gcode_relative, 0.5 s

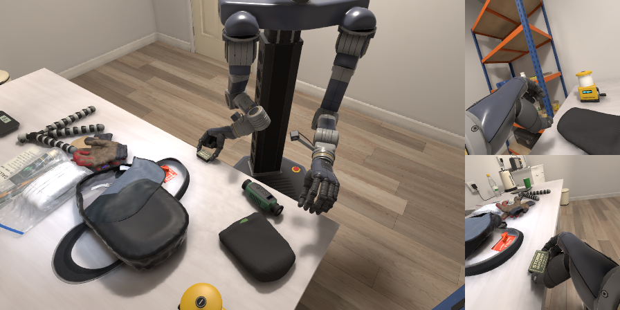R 265 -365 774, 48 -56 -68, -76 -65 0, 32, tips 15 15 124, 15 79 126, 6 43 69, -10 40 61, -21 40 55. L 633 -130 903, 58 -53 -62, -72 3 -69, 45, tips 15 -17 124, 21 -77 126, 4 -77 125, -13 -77 122, -28 -80 109. Camera 1083 -408 1547, -71 13 -69, 16 99 1

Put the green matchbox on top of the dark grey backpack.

T1 G91 G1 X17.6 Y-17.8 Z59.6 A0.0 B-0.2 C0.8 S16.7
T1 M100 (middle) 0.0 0.1 -4.1
T1 M100 (ring) 0.1 0.5 -3.1
T1 M100 (little) -0.5 1.0 -2.3
T2 G91 G1 X0.0 Y0.0 Z0.0 A0.0 B0.0 C0.0 S45.5
